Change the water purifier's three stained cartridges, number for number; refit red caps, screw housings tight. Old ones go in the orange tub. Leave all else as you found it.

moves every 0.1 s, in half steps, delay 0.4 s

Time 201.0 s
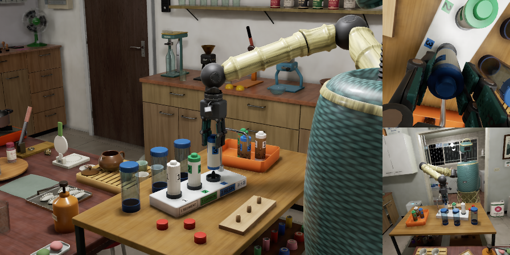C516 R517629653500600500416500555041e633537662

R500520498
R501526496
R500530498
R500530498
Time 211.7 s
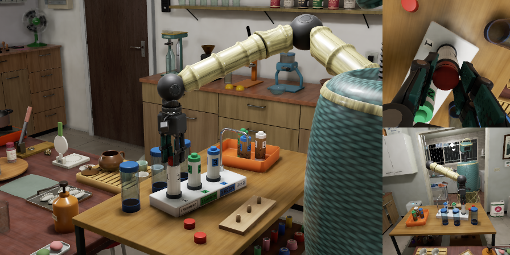C516 R483631619500600501416499555034e593535651

R500510498
R500500498
hold
R500498498
hold
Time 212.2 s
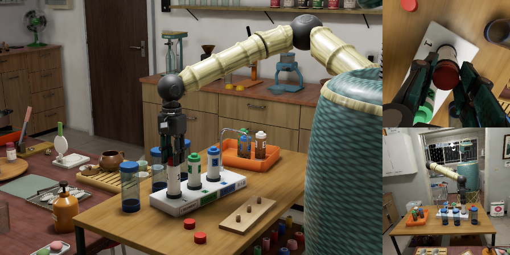C516 R483631619500600501416499555034e592536651

hold
R500498498498500500519
hold
hold
R500500500
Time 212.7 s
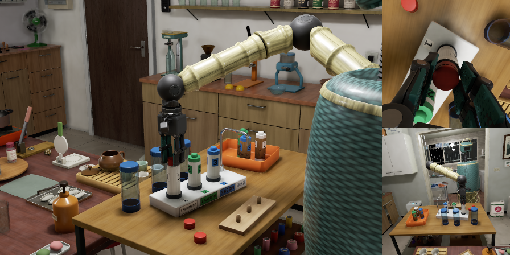C516 R483631619500600501416500555034e593536651

R500488500
R500464500
R501442494
R505432483
